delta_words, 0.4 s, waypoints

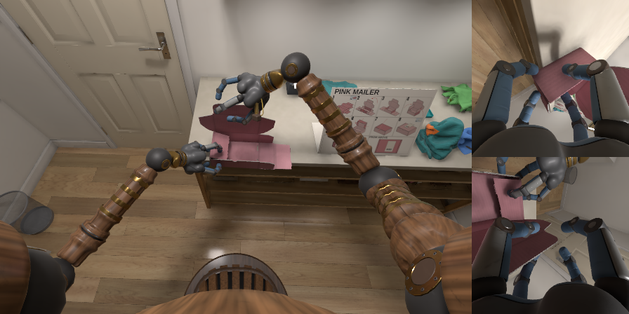R -38 577 574, -74 67 12, -45 -62 64, 65, tips 0 -43 179, 43 0 179, 0 42 179, -42 0 179. L -104 815 503, 54 70 46, -56 -11 82, 72, tips 0 45 179, 46 0 179, 1 -46 179, -46 0 179. Base. Head 0 58. Camera 1678, 0 85 53, 100 0 0

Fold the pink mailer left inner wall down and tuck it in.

R right 0 close 1t500500500i500500500m500500500r501500500 L left 3 down 15 away 2 tipnear 2 cw 3 tipright 5 close 1t500500500i500500500m499500500r501500499 B500500500
